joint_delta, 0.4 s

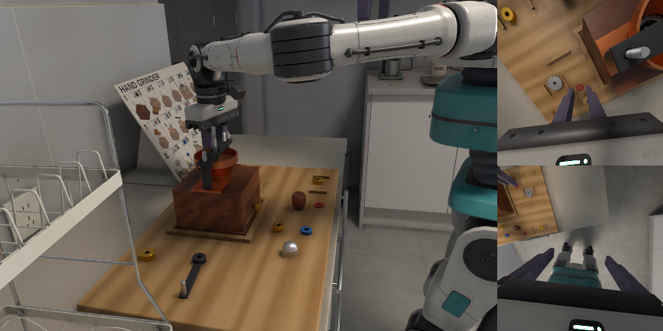R joints 127 13 -84 99 -51 97 -89, 305 7 347, 0 0 -100, 0 -100 0, 128. L joints 86 55 -93 80 89 -84 26, 521 375 63, -1 -1 -100, -2 100 -1, 29. Torso joints 393. Base. Camera -36 998 415, 56 -74 -38, -81 -58 -5

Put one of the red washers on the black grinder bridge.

L495499500498498506497500 B500500500
